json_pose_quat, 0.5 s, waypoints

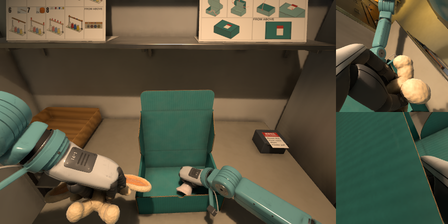R 537 -77 30, 37 2 -93, 49 84 22, 6, tips 16 23 124, 20 43 123, 5 46 125. L 314 123 303, 17 1 -99, -4 100 0, 12, tips 15 -23 124, 22 -49 125, 3 -50 126. Base. Head 0 32. Camera 130 0 615, 85 0 -52, 0 -100 0
{"right": {"position": [0.537, -0.077, 0.030], "rotation": [0.180, 0.274, 0.943, 0.062], "gripper": 0.006, "thumb": [0.016, 0.023, 0.124], "index": [0.020, 0.043, 0.123], "middle": [0.005, 0.046, 0.125]}, "left": {"position": [0.314, 0.123, 0.303], "rotation": [0.086, -0.019, 0.996, 0.003], "gripper": 0.012, "thumb": [0.015, -0.023, 0.124], "index": [0.022, -0.049, 0.125], "middle": [0.003, -0.050, 0.126]}, "base": [0.000, 0.000, 0.000], "head": [0.000, 0.551]}

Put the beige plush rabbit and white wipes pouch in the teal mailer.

{"right": {"position": [0.537, -0.077, 0.024], "index": [0.021, 0.055, 0.126], "middle": [0.004, 0.057, 0.127]}, "left": {"position": [0.315, 0.123, 0.303], "gripper": 0.000, "thumb": [0.016, -0.038, 0.121], "index": [0.020, -0.041, 0.122], "middle": [0.004, -0.044, 0.123]}, "head": [-0.003, 0.550]}
